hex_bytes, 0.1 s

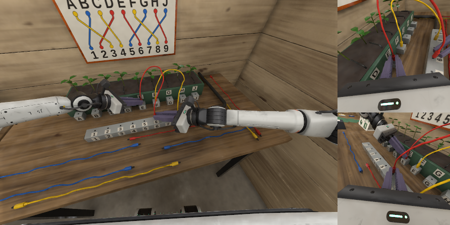R -53 400 340, -81 44 39, 42 -2 91, 11. L -158 408 450, 60 54 59, 70 1 -71, 11. Base. Camera 465, 0 74 67, 100 0 0

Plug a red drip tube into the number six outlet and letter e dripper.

8397FB7EA800800800FFF8447FE7E4800800800FFB800800800
